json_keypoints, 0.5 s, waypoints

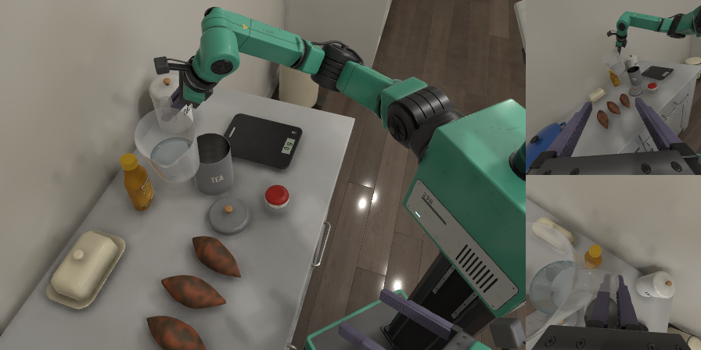R 459 -538 280, 47 -39 -79, -35 -91 24, 10. L 348 52 371, 31 -89 -33, -93 -22 -29, 80. Camera 559 168 920, -27 -56 -79, -90 43 0
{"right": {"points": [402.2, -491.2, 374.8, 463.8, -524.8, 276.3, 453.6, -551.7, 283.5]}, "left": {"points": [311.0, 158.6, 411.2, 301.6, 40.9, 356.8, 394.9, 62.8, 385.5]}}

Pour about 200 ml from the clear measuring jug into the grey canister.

{"right": {"points": [377.9, -553.0, 400.3, 445.7, -588.9, 307.6, 444.5, -607.1, 315.9]}, "left": {"points": [310.6, 159.1, 411.0, 301.4, 41.3, 356.7, 394.6, 63.3, 385.5]}}
